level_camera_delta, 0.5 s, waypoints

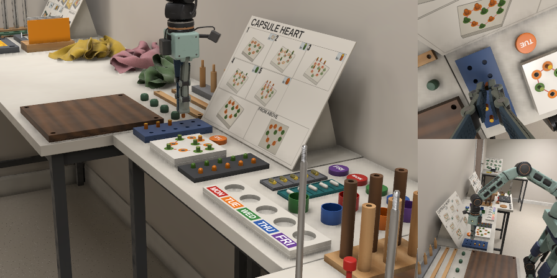R -64 461 1645, 1 100 0, 35 -1 -94, 7. Base. Camera 535, 0 32 95, 100 0 0

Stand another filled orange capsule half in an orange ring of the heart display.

R515501432500537501493 B500500500
